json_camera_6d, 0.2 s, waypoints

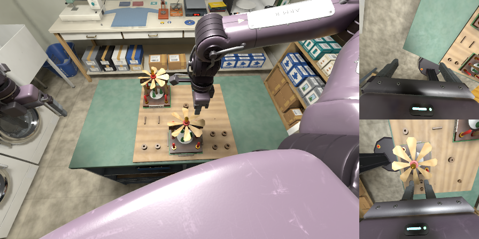R 68 -44 565, -1 52 85, -4 -85 52, 26. L -457 -4 482, 0 52 85, 92 -34 21, 110. Base. Head -23 59. Camera 734, 0 -52 -85
{"right": {"position": [0.068, -0.044, 0.565], "rotation": [-0.999, 0.033, -0.029, -0.044, -0.852, 0.521], "gripper": 0.026}, "left": {"position": [-0.457, -0.004, 0.482], "rotation": [-0.394, -0.786, 0.477, 0.919, -0.336, 0.205], "gripper": 0.110}, "base": [0.000, 0.000, 0.000], "head": [-0.405, 1.022]}

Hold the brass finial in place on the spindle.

{"right": {"position": [0.118, -0.070, 0.573], "rotation": [-0.999, 0.028, -0.020, -0.035, -0.854, 0.519], "gripper": 0.026}, "left": {"position": [-0.455, -0.004, 0.482], "rotation": [-0.394, -0.786, 0.477, 0.919, -0.336, 0.206], "gripper": 0.110}, "base": [0.000, 0.000, 0.000], "head": [-0.402, 1.022]}
